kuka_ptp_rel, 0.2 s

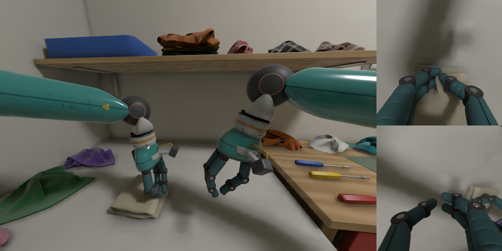R joints 61 40 -53 100 74 -82 -36, 441 -56 861, 1 30 -96, -17 94 29, 7, tips 0 -13 145, 12 12 146, -12 11 147. L joints 73 43 -75 84 -95 69 -131, 486 104 801, -3 -18 -98, -100 10 1, 0, tips 0 7 145, 12 -5 147, -12 -7 148. Torso joints 484. Base. Head 3 17. Camera 201 5 1085, 95 5 -30, 5 -100 0

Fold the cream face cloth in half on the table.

R: GRIP(7.2)
L: PTP_REL {A1 0.22, A2 -0.44, A3 -0.14, A4 -0.21, A5 -0.19, A6 0.16, A7 0.39}
